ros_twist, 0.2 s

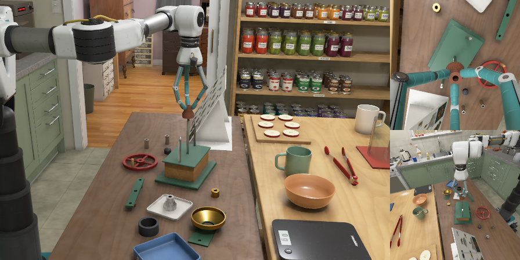R 658 -59 260, 0 0 -100, -91 41 0, 18, tips 0 -15 198, 14 8 199, -13 7 198. Base. Camera 564 -1395 700, 8 93 -37, 100 -8 3

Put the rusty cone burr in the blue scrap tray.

twist: {linear: {x: -0.021, y: -0.129, z: 0.098}, angular: {x: 0.00, y: 0.00, z: 0.00}}
gripper: {position: 0.003}
thumb: {thumb_x: 0.000, thumb_y: 0.000, thumb_z: 0.000}
index: {index_x: 0.000, index_y: 0.000, index_z: 0.000}
middle: {middle_x: 0.000, middle_y: 0.000, middle_z: 0.000}
cmd_vel: {linear: {x: 0.000, y: 0.000}, angular: {z: 0.00}}
